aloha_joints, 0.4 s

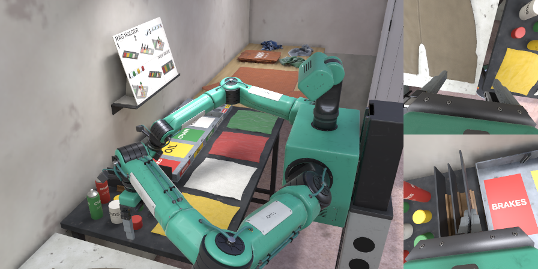R joints 98 15 -105 79 -109 66 -109, 755 -22 85, 50 0 -87, 0 -100 0, 4. L joints 131 72 -117 110 106 -98 36, 495 425 228, 0 0 -100, 0 -100 0, 110. Torso joints 553. Base. Camera 29 1098 922, 33 -82 -47, -93 -36 -3
[2.294, 1.248, -2.036, 1.911, 1.849, -1.711, 0.630, 1.00, 1.704, 0.261, -1.839, 1.379, -1.904, 1.153, -1.899, 0.04, 0.553, 0.000, 0.000, 0.000]

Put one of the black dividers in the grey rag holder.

[2.294, 1.248, -2.036, 1.911, 1.849, -1.711, 0.631, 1.00, 1.744, 0.409, -1.828, 1.468, -1.880, 1.155, -1.972, 0.02, 0.553, 0.000, 0.000, 0.000]
